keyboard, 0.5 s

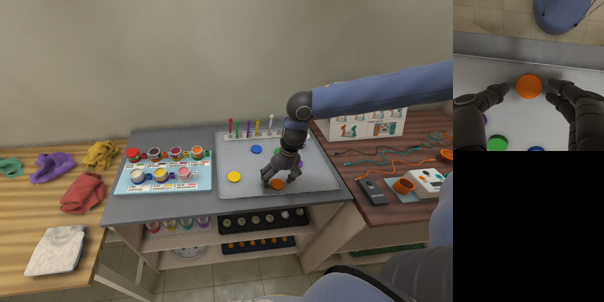R 216 686 480, -1 100 0, -99 -1 -14, 71, tips 0 -47 176, 15 46 178, -15 46 178. Base. Head -15 46. Camera 720, 0 72 69, 100 0 0

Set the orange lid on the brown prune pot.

> a1 f5 x10 thumb 0 5 0 index 0 -5 0 middle 0 -5 0
